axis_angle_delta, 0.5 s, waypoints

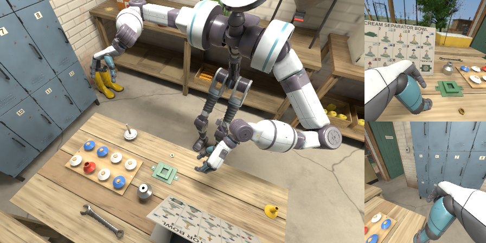R 585 -485 280, 51 18 -84, 33 -94 0, 68, tips 21 -2 153, 21 118 155, 8 54 93. L 623 160 101, 22 -55 -80, -93 -38 1, 21, tips 21 -29 153, 22 -86 155, 9 -54 93. Base. Camera 975 289 899, -51 -34 -79, -57 82 2

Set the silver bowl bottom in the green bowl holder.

right position: 3.0 13.4 -15.3; rotation: -0.02 0.05 1.00 29.9; gripper: 6.8; thumb: 0.0 0.0 0.0; index: 0.0 0.0 0.0; middle: 0.0 0.0 -0.1
left position: -0.3 0.6 -2.0; rotation: 0.99 -0.01 -0.12 1.8; gripper: 2.3; thumb: 0.0 0.0 0.0; index: -0.1 -0.2 0.0; middle: 0.0 0.0 0.0
base: 0.0 0.0 0.0
